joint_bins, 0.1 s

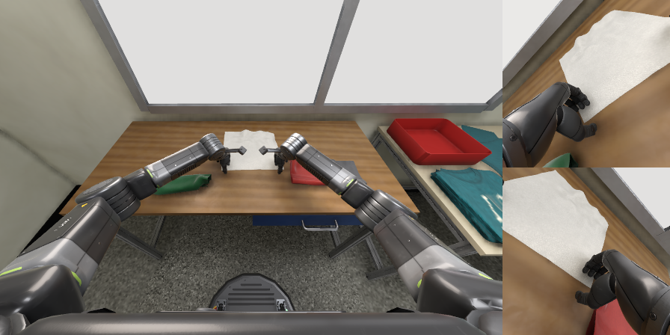R joints 51 22 -56 76 31 -70 42, 584 -127 858, -9 -1 -100, 99 4 -9, 40, tips 15 19 124, 21 74 125, 4 74 125, -12 74 122, -27 77 109. L joints 59 24 -71 76 37 -66 51, 585 115 857, -9 1 -100, -100 3 9, 39, tips 15 -20 124, 21 -74 125, 4 -74 125, -12 -74 121, -28 -76 109. Torso joints 356. Base. Head 0 49. Camera 74 0 1445, 65 0 -76, 0 -100 0

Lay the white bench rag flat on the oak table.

127 129 128 131 128 127 129 106 128 128 128 128 128 128 128 128 128 128 128 128 128 128 128 127 129 128 131 127 127 130 108 128 128 128 128 128 128 128 128 128 128 128 128 128 128 128 128 128 128 128 128 128
